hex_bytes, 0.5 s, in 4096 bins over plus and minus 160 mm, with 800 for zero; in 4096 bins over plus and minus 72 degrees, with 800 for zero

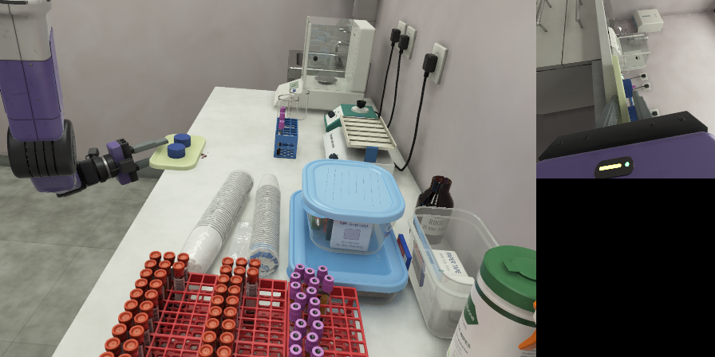R -260 498 1080, 82 -13 56, -16 -99 0, 31. Camera 510, 3 47 88, 100 -6 0

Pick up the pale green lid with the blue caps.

7F87FE81C8017FB800FFF
